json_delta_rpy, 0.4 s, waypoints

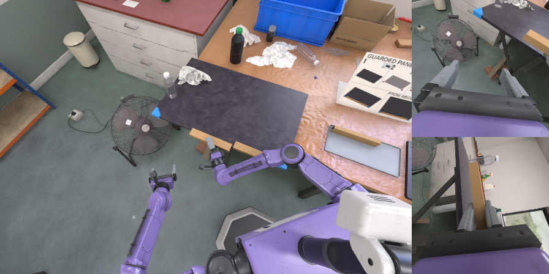R 601 112 889, 100 1 0, 0 -1 100, 25. L 518 378 905, 82 -13 -56, -16 -99 0, 94. Base. Camera 178 235 1823, 43 -11 -90, -32 -95 -4

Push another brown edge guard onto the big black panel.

{"right": {"position": {"x": 1.9, "y": 0.1, "z": -59.6}, "rotation": {"roll": -0.5, "pitch": 0.2, "yaw": 0.0}, "grip": 0.00}, "left": {"position": {"x": 0.1, "y": -0.3, "z": 0.2}}}
